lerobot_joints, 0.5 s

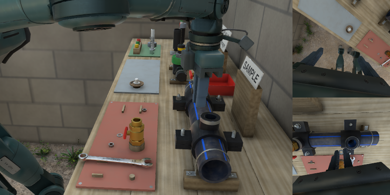R joints 107 44 -112 85 -77 82 -133, 524 -267 142, 0 0 -100, -16 -99 0, 14. L joints 109 49 -87 108 -73 103 -119, 415 204 263, 0 0 -100, 0 -100 0, 110. Torso joints 409. Base. Camera 236 -776 413, 27 86 -42, 95 -30 1
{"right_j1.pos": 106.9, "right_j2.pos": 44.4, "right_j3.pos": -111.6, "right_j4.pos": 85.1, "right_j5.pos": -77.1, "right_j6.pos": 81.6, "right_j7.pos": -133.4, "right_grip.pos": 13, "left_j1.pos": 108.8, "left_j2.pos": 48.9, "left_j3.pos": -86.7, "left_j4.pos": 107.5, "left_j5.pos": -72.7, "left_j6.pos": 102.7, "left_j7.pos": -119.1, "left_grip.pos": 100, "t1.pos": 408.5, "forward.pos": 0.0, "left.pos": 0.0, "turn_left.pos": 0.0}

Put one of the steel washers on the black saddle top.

{"right_j1.pos": 101.3, "right_j2.pos": 39.6, "right_j3.pos": -110.9, "right_j4.pos": 62.5, "right_j5.pos": -76.0, "right_j6.pos": 81.7, "right_j7.pos": -139.9, "right_grip.pos": 0, "left_j1.pos": 108.8, "left_j2.pos": 49.0, "left_j3.pos": -86.7, "left_j4.pos": 107.5, "left_j5.pos": -72.7, "left_j6.pos": 102.7, "left_j7.pos": -119.1, "left_grip.pos": 100, "t1.pos": 408.5, "forward.pos": 0.0, "left.pos": 0.1, "turn_left.pos": 0.0}
